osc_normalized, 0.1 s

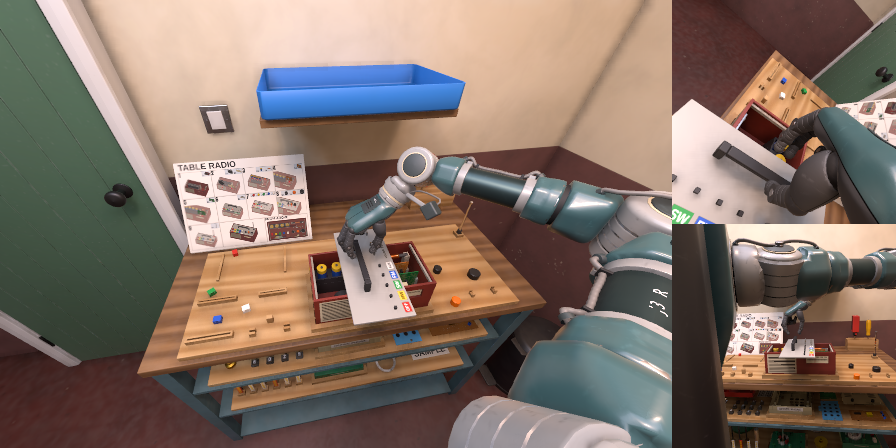R 447 -308 209, 1 1 -100, 35 94 1, 34, tips 16 22 124, 24 71 126, 6 71 125, -10 40 66, -21 39 59. Base. Head -31 40. Camera 125 -49 631, 66 -39 -64, -51 -86 0

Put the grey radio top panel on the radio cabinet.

[0.000, -0.001, -0.048, -0.005, 0.003, -0.008, 0.44, -0.007, -0.052, 0.014, 0.006, 0.029, 0.006, 0.000, 0.019, 0.006, -0.006, 0.000, 0.003, 0.000, 0.000, 0.013, 0.000, 0.000, 0.000, 0.000, 0.000]
